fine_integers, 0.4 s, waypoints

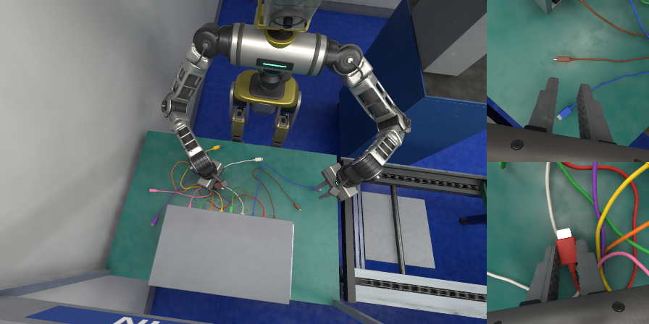R 432 -147 35, 9 24 -97, 94 -34 0, 19. L 444 232 191, 19 -29 -94, -82 -57 1, 22. Base. Camera 666 -43 971, -35 -1 -94, -14 99 4
43160,-14688,3485,-24380,-17102,-3216,1879,44446,23189,19103,26002,-13686,4539,2181,0,0,0

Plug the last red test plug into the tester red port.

35829,-898,7682,-28051,-11329,-3659,0,44436,23202,19103,26002,-13685,4540,2181,10,-2,-1
